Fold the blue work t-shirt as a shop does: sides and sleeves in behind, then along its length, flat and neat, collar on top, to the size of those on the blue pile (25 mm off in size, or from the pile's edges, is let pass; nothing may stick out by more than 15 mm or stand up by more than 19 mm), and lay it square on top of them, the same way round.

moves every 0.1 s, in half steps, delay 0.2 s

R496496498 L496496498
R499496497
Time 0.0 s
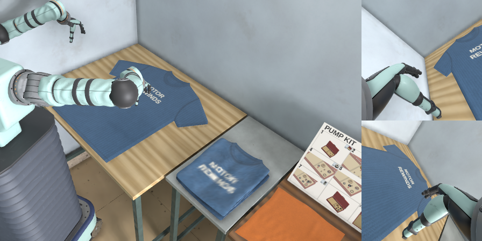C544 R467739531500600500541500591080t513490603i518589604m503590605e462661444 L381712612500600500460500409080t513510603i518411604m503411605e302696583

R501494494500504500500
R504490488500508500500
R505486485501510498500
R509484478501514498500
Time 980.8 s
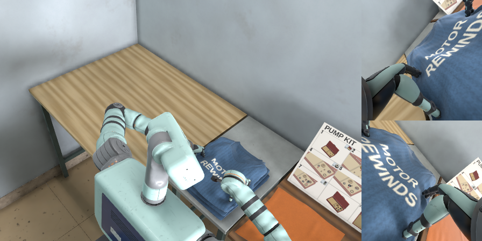C544 R570779436500600500569500572080t513489603i517590604m503590604e594749356 L528779474500600500427500432080t512511603i517411604m503410604e444729492

R499502497
Rt500501500 Li501501501
Ri501498500 L501504498
Li500502501m500501501
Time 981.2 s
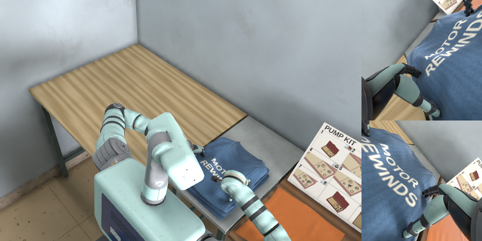C544 R570779436500600501569500573080t513489603i517590604m504590605e594749356 L528779474500600501427501432080t513510603i517410604m503410605e443729492

Rt500502500i501497501 L498504499
Ri500496501
Rt500502500i500494502
Rt500503500i500493502m500499500 Li500502501
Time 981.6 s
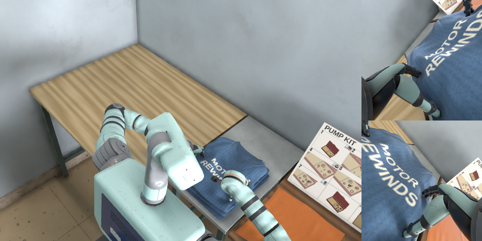C544 R570779436500600501569500572080t513490603i518589603m504590605e594749356 L528779474501600501427501432080t513510603i518410604m503410605e443730491

Ri500492502
Rt501504501i500492502
Ri500492502
Ri500492502 L498502499m501501500
R498498499i500492502 L498498499i501502501
R498492499t500503500i499492501 L501492498
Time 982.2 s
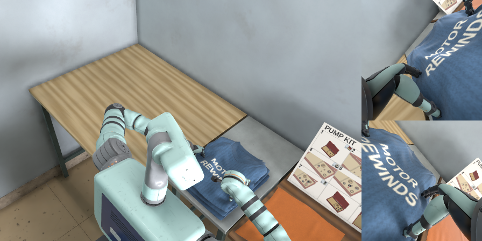C544 R570779436500600501569499572080t513491603i518583605m504589605e594749356 L528779474501600501427501432080t513511603i518411604m503410605e443729491

R499486497i499493501 L501486498
R499480497 L499478497
R499472497m500501500 L499470497i500501500
R499466497t499497501i501505500 L499464497499502502500i499500500m499500500
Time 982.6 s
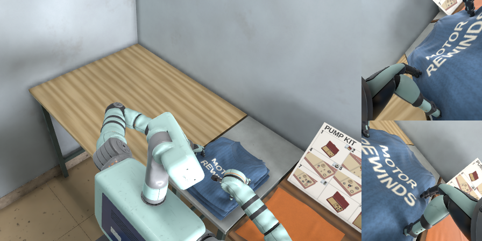C544 R570777436500600500569500573076t513494603i517577607m504589605e595748357 L528777474500600500427500432080t513511603i518412605m504411605e444728492

R498464499498500499500t499496500i501512498 L499462497i499498499
R500462500497500501500t500496500i501512497 L500460500497500501500m499499500
R502458501498502504500i500508498 L503458504492498503500
R508458502497502510500 L505458512487496503500
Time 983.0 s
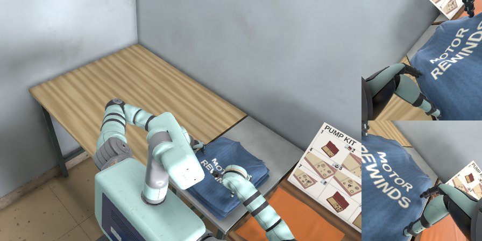C544 R570771436500600500569500572080t513492604i518581607m504590605e596746359 L528771474499600500426499433080t513510603i518414605m503411605e444724493

R515458505496502513500 L510458521485496504500
R523458511495504515500 L516458530483496503500
R531458515495506515500 L521456539483496503500
R534456517496506518500 L521458544482496505500
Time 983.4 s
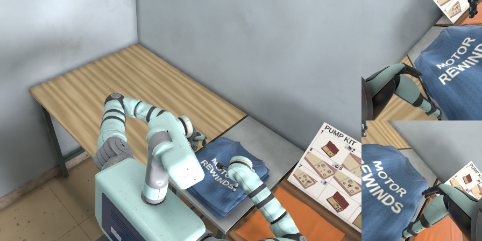C544 R572762437493600497570507571080t513490603i518589604m504590605e598740361 L529762477497600491428492431080t513510603i517414605m503410605e444717494

R536456518496504518500 L521460544482494505500
R534458517497504516500 L520460541483494503500
R531458515497506516500 L517460537483494503500
R527460513497506516500 L515460534483494503500
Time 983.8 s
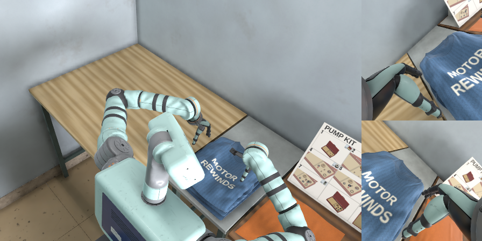C544 R579753441480598494571519568080t513490603i518589604m504590605e600732364 L534753487495597477431480431080t513510603i517414605m503410605e446712495

R525462512497504516500 L512462530485494504500
R524464510496504513500e496480518 L511466528485494504500
R522466509496504512500 L510468525486494502500
R520470510496504512500 L508470524487494503500
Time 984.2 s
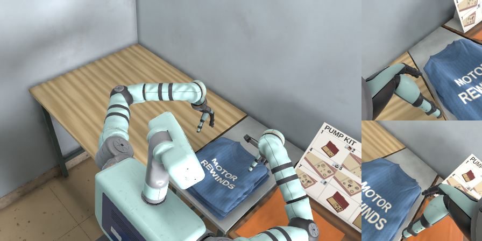C544 R586744445466593491570532564080t513490603i518589604m504590605e601724367 L538744495493592462435467431080t513510603i517414605m503410605e452708495

R516472508496504512500 L507472521489494504500
R514476507497504510500 L507474517490496502500
R513478506498504508500 L506478514491496500500
R512480504498502508500 L505482512493496501500
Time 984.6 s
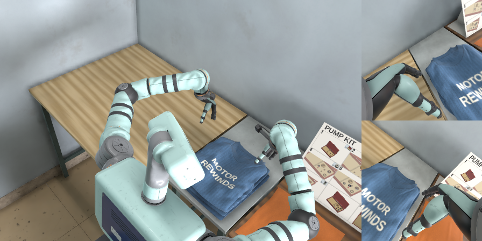C544 R590738447457590489568540561080t513490603i518589604m504590605e600720370 L540739500493588453439459432080t513510603i517414605m503410605e455706495

R508486502499502506500 L505486509495498502500
R506488501 L502490505497498501500
R503492499499500502500 L499492502
L498494499500500500500
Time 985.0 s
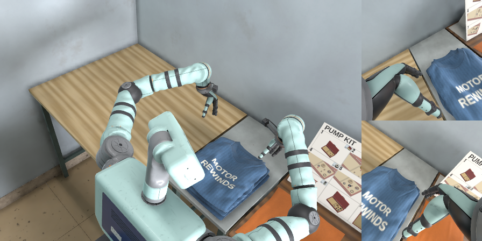C544 R592735449452587489567545559080t513490603i518589604m504590605e600716372 L541735504493585447441454434080t513510603i517414605m503410605e459704495

R499496497
L499496497
hold
hold
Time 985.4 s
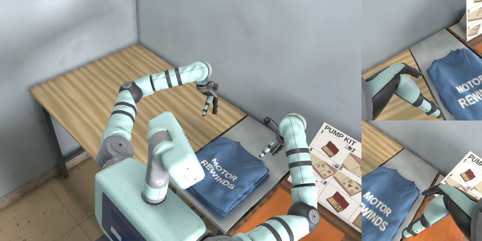C544 R593734449451586488567546559080t513490603i518589604m504590605e600716372 L541734504494584447441454434080t513510603i517414605m503410605e459704495

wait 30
R499498497 Lt500499500i500498499m500501499
R497500496501500498500 L499498497501502498500m500501499
R495500496 L497500496504504497500t499498501i500499500m500502500
R495500496501500498500 L495500497504506495500
R494502495502498496500 L495500497505508494500t499498501i500499500m500503501
R493504496502498496500 L495500496506508492500
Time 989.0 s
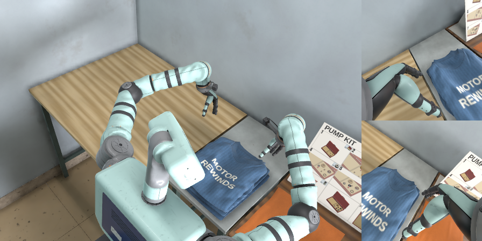C544 R592734449452587488567545559080t513490603i518589604m504590605e600716372 L541735504494585448439455434080t513509603i517415606m503411605e458704495

R493504496502498496500 L495500496506510492500t500498501i500501500m500503500
R492506494503498495500 L493502496508512493500t500495501m500501500
R492508494503498495500 L493504496509512491500t500498501m500501500
R491508496501496494500 L492504494510514489500t500498501
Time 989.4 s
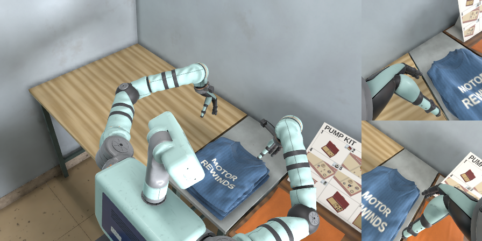C544 R591736449455588489567542561080t513490603i518589604m504590605e600718371 L540736504495588453432463437079t513507604i517416606m503415605e454707495

R489508495502496492500 L492506494510516489500t500494501i501500500m500502500
R487510494504498493500 L491506496511516487500t500499500i501499499m500503500
R487512494504498493500 L489506495512516486500t500499499i500499499m500504500
R487514494502496492500 L490508493513518486500i500498499
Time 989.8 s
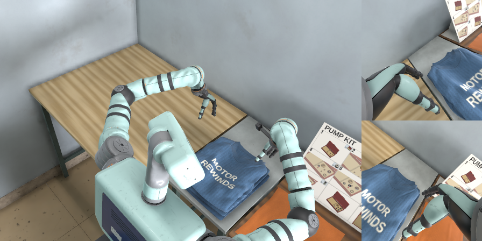C544 R589739448460591489568537563080t513490603i518589604m504590605e600721370 L538738504498592461422474443072t513502606i518419607m503416605e449710495

R486514493502496492500e496524500 L490510493513520486500t500499499i500497498m500503500
R486514493504496493500 L488510492514520485500i500496498
R487516494504496491500 L488510492514520485500t500498500i500496498m500502500
R486518493503496490500 L489512490514522485500t500495501i500495499
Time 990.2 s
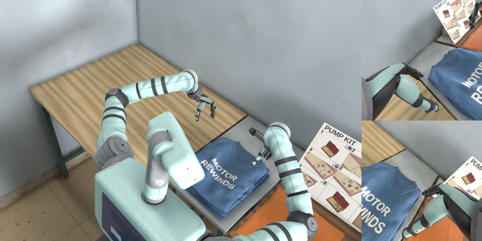C544 R586743448466594490569532565080t513490603i518589604m504590605e600725369 L536741503503595470412488453069t513502604i517421607m503420605e442714494

R484520492503496490500 L489514490515522483500t500498500i500494498m500502500
R484518492503496490500 L489514490515522483500i500500498
R484518492503496490500 L489514490515522483500t500499500i500499500m500501500
R483522494503496490500 L489516490515522483500t500494501m500502500
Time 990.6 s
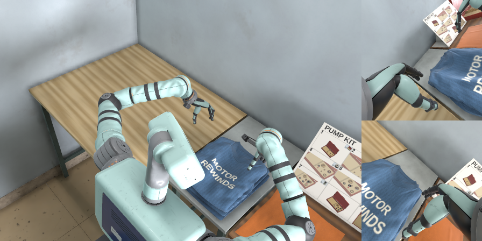C544 R584747447473596492569526568080t513490603i518589604m504590605e599728368 L534744502510597480406503466066t513499605i517418606m503421605e437718493

R483522494504496491500 L488516488515524483500t500498500i500499499m500503500e478540485
R484522492505496489500 L488516488512524481500i500505499
R482522491504496488500 L490516488510524480500i500501500m500500499
R480522490503496490500 L490518488506522478500t500495500m500502500
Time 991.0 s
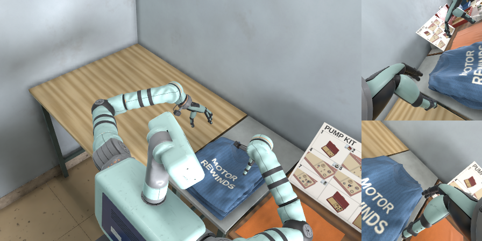C544 R580753446481598494568517571080t513490603i518589604m504590605e598733366 L532748500522597489403521487062t513495605i517418607m503424605e429727489

R480522490504498491500 L490518488501522476500t500499500i500497499m500501500
R479524492504498491500 L490518488500522478500i500502499
R479524492503498490500e487528498 L490518488500522478500i500507499
R484524492503498490500 L490518488500520478500t500497500i500499500m500502500
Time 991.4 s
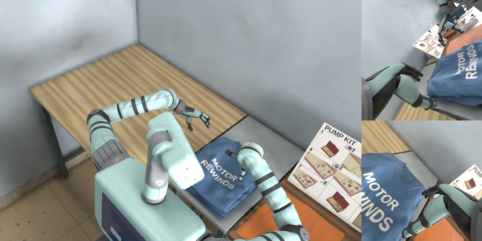C544 R576758445489599496568510573080t513490603i518589604m504590605e597737366 L530752499535593488407536503059t513494605i517419606m503425605e426735485

R486524493504498491500 L490518488500520478500t500501500i501500500m500501500
R489522495504498491500 L491518487502520479500i501500500
R494522495504498493500 L493518488501518480500t500497500i500505500m500501500
R497522496 L493520488501518480500t500500499i500500499
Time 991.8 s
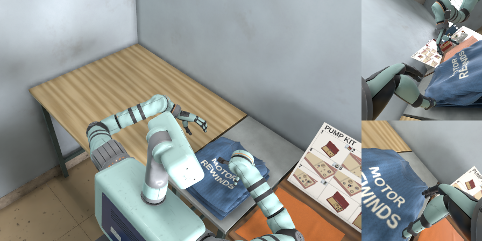C544 R573764444496600499567503574080t513490603i518589604m504590605e595742365 L529756496548585481416551517057t513494605i517420606m503426605e425747479

R499522497501500498500 L493520488500518482500t500499500i500504500
R501520498 L493522488499516484500t500499500i500501500m500501500
R501518498 L495522488498516486500t500501500i500503500
R500518496 L497522487496516489500i500502500
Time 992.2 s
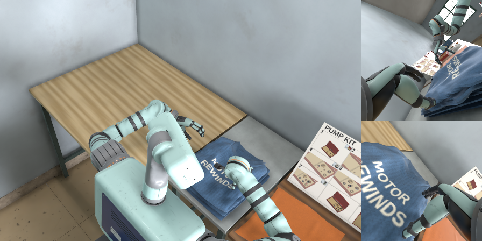C544 R572770444500600500567500574080t513490603i518589604m504590605e593746363 L527762494559576473429565529055t513493604i518425605m503427605e428757473

R500516496 L500522487495516491500t500501500i500502500
R499514497 L500522487495514493500i500502500
R499512497 L502522487495512493500t500499500m500501500
R499510497 L502518487496510494500t500495500i500502500
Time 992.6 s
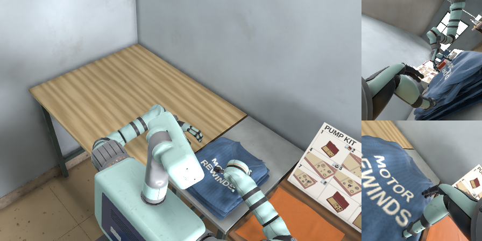C544 R572774443500600500567500575080t513490603i518589604m504590605e593748362 L527767491562570465439571535054t513494604i518427605m503428605e432760471

R499510497 L501516489498508495500t500499500i500501500
R499508497 L501512489497508496500
R501504498 L502508492497506496500t500501500i500501500m500501500
R501502498 L500506496
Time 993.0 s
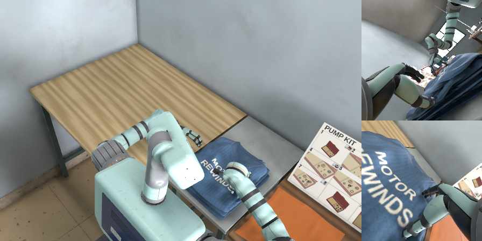C544 R572777444500600500567500575080t513490603i518589604m504590605e592749361 L527772489562566458446575537050t513491604i518429605m503428605e435763470

R500502496t499500500 L500502496500502500500
Rm499499500
hold
hold
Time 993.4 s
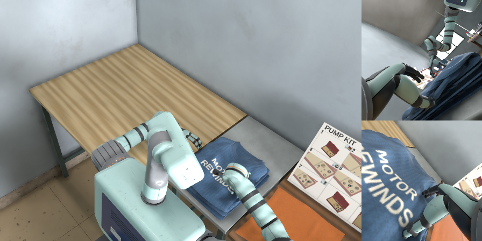C544 R572778444500600501567499575080t513490603i518589604m504590605e592749361 L527773488562564454448577538050t513492604i518429605m503429605e437764470

hold
hold
L502496496
Rm499499501
Rt500499499i501500500
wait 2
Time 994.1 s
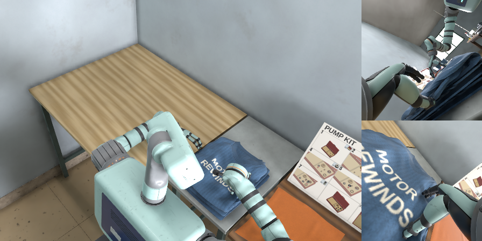C544 R572778444500600501567499575080t513490603i518589604m503590605e592749361 L527773488562564454448577538050t513492604i518429605m503429605e437763470

hold
Rt500501500m500498500
Rt500502500
R501502498t500503501i500499500
Rt500504501
R499502497t501505502
R499504497t501506502
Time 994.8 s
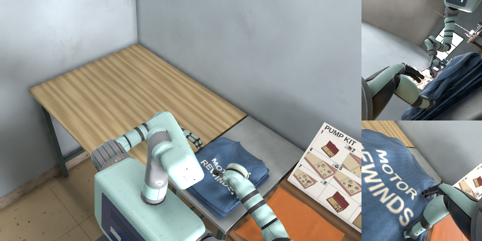C544 R572779444501600501567499575080t513490602i518589604m504590605e592749361 L527773488562564454448577538050t513492604i518429605m503429605e437763470

Rm499498501
Rt501505501i499499500
Ri499497501
Rt500503500i499496501
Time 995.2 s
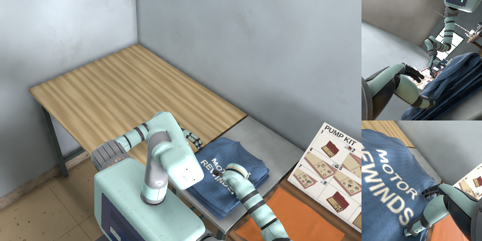C544 R572779444501600501567499575080t513493604i518590604m503590605e592750361 L527773488562564454448577538050t513492604i518429605m503429605e437763470

R502504496t500501500i500495502
Rt500500499i500494502
Ri500493502
Ri500492502
Rt500502501
Ri500493502
Ri500493501
Ri500493501 L502500496
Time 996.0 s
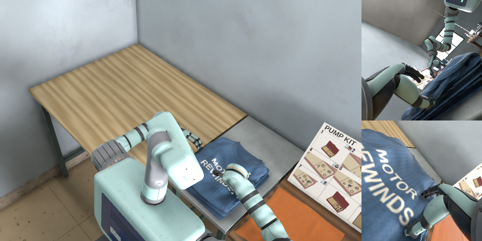C544 R572779444501600501567499575080t514492603i517585605m504589605e592750361 L527773488562564454448577538050t513492604i518429605m503429605e437763470

Rt499502500i500493501 L504504495
Rm499500500 L504506495
Ri500493502 L505506494
L506504492
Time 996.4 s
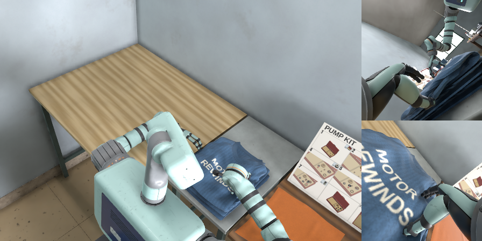C544 R572779444501600501567499575080t514493603i517583605m504589606e592750361 L528774488562564454448577538050t513492604i518429605m503429605e438764469

Ri500492502 L507502490
L507500490
Ri500493501 L507498490
Rm499501500 L508498488
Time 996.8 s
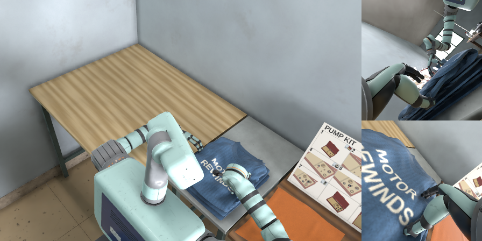C544 R572779444501600501567499575079t513493603i517582606m503589605e592750361 L529776486562564454448577538050t513492604i518429605m503429605e438765469

Ri500494501 L510498489
L509496491
L507494490
L507494490
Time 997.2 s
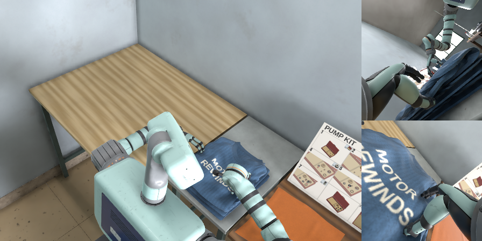C544 R572779444501600501567499575079t513493603i517582606m503589605e592750361 L531776484562564454448577538050t513492604i518429605m503429605e439766468

Rm499501500 L507494490
L507494490
L507496490
Ri501494501m499502500 L510496489
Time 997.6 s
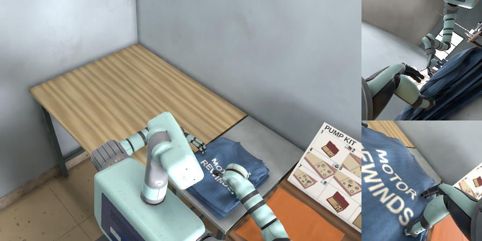C544 R572779444501600501567499575080t513493603i517582606m503589605e592750361 L532776483562564454448577538050t513492604i518429605m503429605e439766468

L510494489
L506496492
Ri500495501 L505498494t500498500
Rm500501500 L504500493
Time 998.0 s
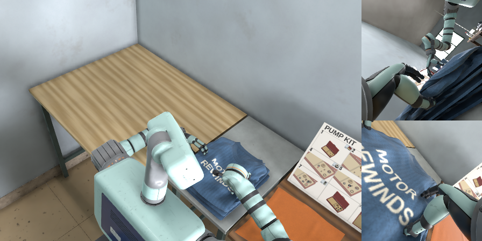C544 R572779444501600501567499575080t513493603i518582606m503590605e592750361 L534775481561564455448576538051t513493604i518429605m503429605e440767467

hold
L497496501
L493496505
L492496507
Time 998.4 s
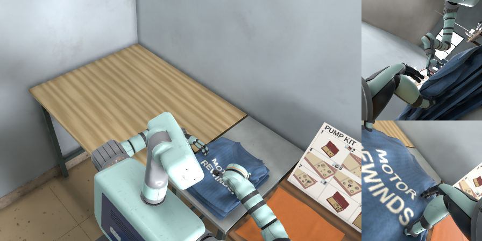C544 R572779444501600501567499574079t513494603i518582606m503590605e592750361 L534775481561564454448577538050t513492604i518429605m503429605e440767467

L495496506
Rt500501500 L495496506
L492496507
L492496507
